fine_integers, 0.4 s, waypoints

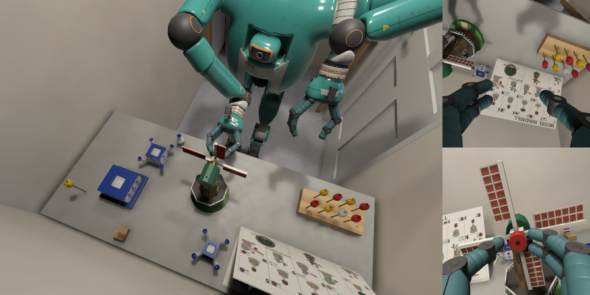R 562 -25 212, 100 -1 2, 0 -99 -17, 31, tips 0 -25 146, 12 24 147, -12 24 147. L 473 201 333, 55 6 -84, -23 97 -9, 63, tips 0 41 145, 12 -40 147, -12 -40 147. Base. Camera 850 64 832, -44 -13 -89, -34 94 3
56224,-2541,21222,-21113,1895,-21559,3149,0,-2466,14568,1151,2378,14660,-1152,2407,14697,47335,20084,33309,-3295,25382,-205,6338,0,4074,14523,1152,-3968,14666,-1151,-3980,14659,0,0,0

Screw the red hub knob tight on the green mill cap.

56177,-2561,21166,-21410,1525,-21711,3155,0,-2507,14488,1151,2417,14659,-1151,2396,14702,47345,20056,33310,-3292,25382,-207,6421,0,4096,14524,1151,-4016,14664,-1152,-4014,14661,-15,-4,-1
